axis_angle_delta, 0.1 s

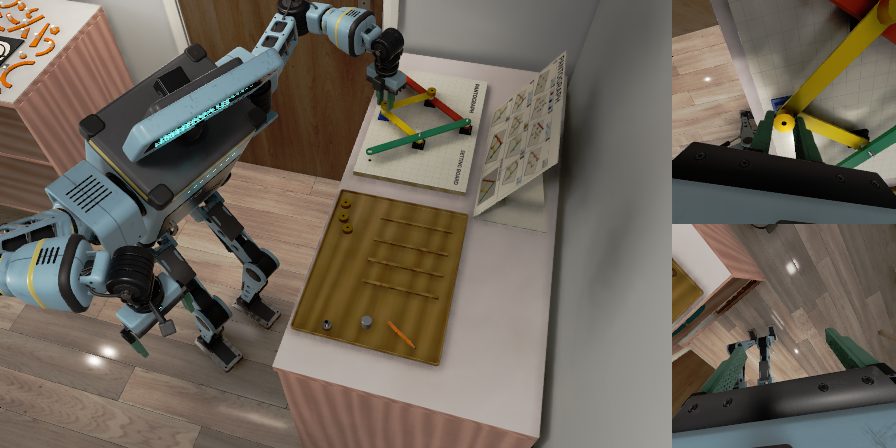R 394 -338 237, 0 0 -100, 0 -100 0, 110. L 264 596 75, 0 0 -100, 100 -6 0, 27. Base. Camera 994 -493 1239, -39 45 -80, 78 62 -4

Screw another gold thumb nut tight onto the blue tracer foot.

right position: 0.0 0.0 -0.1; rotation: 0.16 0.97 -0.17 0.1
left position: 0.1 0.1 -0.1; rotation: 0.00 0.00 -1.00 26.5; gripper: 2.2
base: 0.0 0.0 0.0
